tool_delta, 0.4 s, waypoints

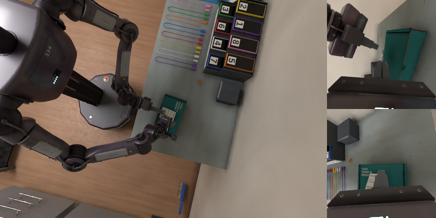R 46 1121 48, 50 84 23, -23 39 -89, 0. L -22 1120 113, 88 36 -31, -34 93 13, 0. Base. Camera 1246, -1 99 11, 100 1 0

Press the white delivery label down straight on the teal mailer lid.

R492478527500500500500 L498519518514502501499 B500500500
